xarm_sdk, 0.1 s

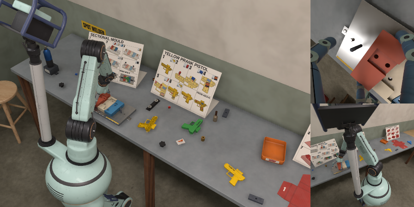R 369 308 61, 0 45 -89, 0 -89 -45, 127, tips 0 -62 149, 69 33 148, -68 33 148. Base. Camera -671 -901 1444, 59 43 -68, 58 -81 0
arm.set_servo_cartesian([369.4, 307.8, 61.2, -153.4, 0.0, -0.2])
arm.set_gripper_position(757)
arm.move_thumb(0.0, -62.2, 149.0)
arm.move_index(68.6, 33.2, 147.9)
arm.move_middle(-67.7, 33.2, 148.3)
base.move(0.0, 0.0, 0.0)

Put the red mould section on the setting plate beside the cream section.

arm.set_servo_cartesian([369.3, 306.9, 61.2, -153.5, 0.0, -0.2])
arm.set_gripper_position(669)
arm.move_thumb(0.0, -62.3, 148.9)
arm.move_index(52.9, 30.7, 151.8)
arm.move_middle(-52.0, 30.3, 152.0)
